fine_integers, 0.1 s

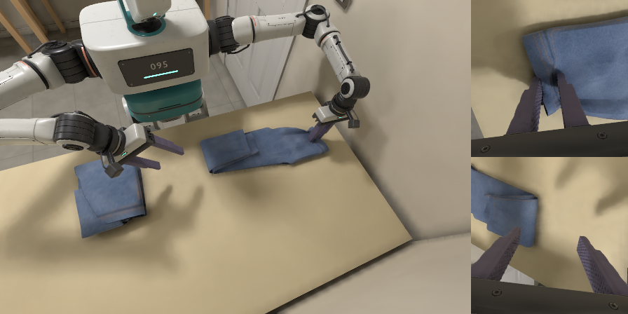R 362 -56 900, 0 57 -82, -4 -82 -57, 85. L 400 493 797, 1 -8 -100, -3 -100 8, 24. Base. Camera 704 -29 1521, -40 24 -89, 37 93 9
36220,-5592,90048,-25332,548,138,8526,39990,49326,79713,30625,-430,110,2360,0,0,0

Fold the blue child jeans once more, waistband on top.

36260,-5560,90028,-25337,552,147,8526,39930,49115,79313,30612,-424,-22,1660,-12,-5,0
